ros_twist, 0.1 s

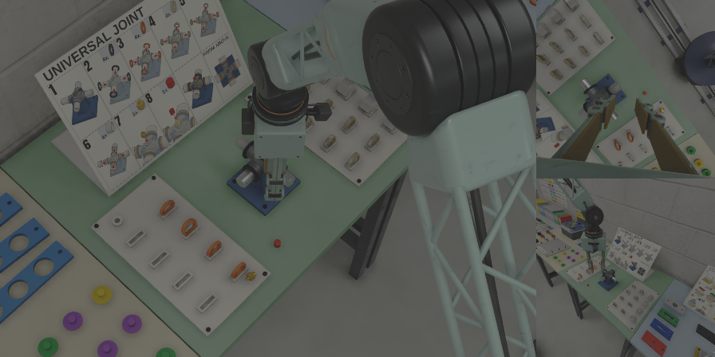R 749 -316 148, 2 -1 -100, -69 72 -2, 48. Base. Camera 293 255 1359, 33 -40 -86, -74 -68 3

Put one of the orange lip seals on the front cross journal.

twist: {linear: {x: -0.103, y: 0.234, z: -0.085}, angular: {x: 0.00, y: 0.00, z: -1.16}}
gripper: {position: 0.048}
cmd_vel: {linear: {x: 0.000, y: 0.000}, angular: {z: 0.00}}
